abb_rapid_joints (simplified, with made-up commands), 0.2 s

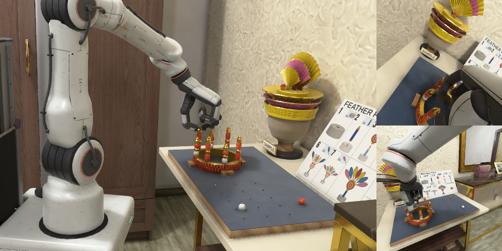R joints -63 -7 121 -52 54 56, 361 401 125, 0 1 -100, 97 25 0, 5, tips 19 47 155, 32 83 157, 9 64 99, -14 59 88, -31 58 79. Torso joints 367. Camera 378 -963 527, -4 96 -27, 100 6 6
MoveAbsJ [-62.6,-7.2,120.6,-52.0,53.9,55.8], v10, fine, tool0;
g_MoveTo 5.2;
Set_thumb [19.0,46.7,155.0];
Set_index [31.9,82.9,157.2];
Set_middle [9.4,63.5,99.1];
Set_ring [-14.1,58.9,88.0];
Set_little [-31.0,58.1,79.2];
Set_torso [367.0];

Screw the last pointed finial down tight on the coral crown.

g_MoveTo 0.0;
Set_thumb [11.0,53.7,155.0];
Set_index [38.8,77.6,156.7];
Set_middle [9.4,63.5,98.3];
Set_ring [-14.2,58.8,88.2];
Set_little [-30.6,58.2,79.3];
